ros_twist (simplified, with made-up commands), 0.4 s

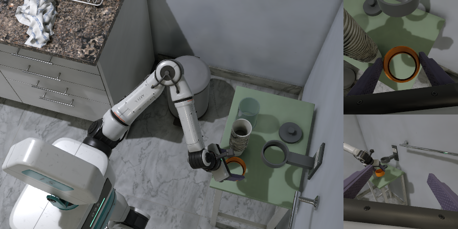R 359 -218 442, 54 81 -21, 77 -58 -28, 128. L 489 390 140, 42 39 -82, 68 -73 0, 84. Base. Camera 563 -213 1782, -21 39 -90, 91 40 -4

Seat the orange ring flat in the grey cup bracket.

right_twist: {linear: {x: 0.000, y: 0.000, z: 0.000}, angular: {x: 0.00, y: 0.00, z: 0.00}}
right_gripper: {position: 0.128}
left_twist: {linear: {x: 0.079, y: 0.018, z: 0.220}, angular: {x: 0.00, y: 0.00, z: -0.50}}
left_gripper: {position: 0.080}
cmd_vel: {linear: {x: 0.000, y: 0.000}, angular: {z: 0.000}}
